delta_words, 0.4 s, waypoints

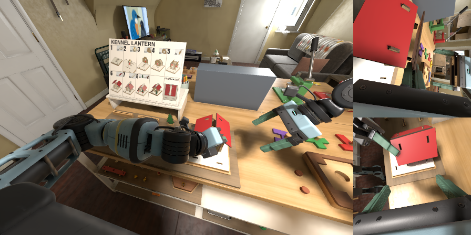R 287 310 261, -55 82 15, 26 1 96, 110. L 162 341 257, 79 46 41, 55 -82 -15, 3. Base. Head 15 42. Camera 1266, 0 67 74, 100 0 0

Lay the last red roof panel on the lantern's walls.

R right 0 tipaway 0 L left 6 down 7 away 1 close 3 B500500500
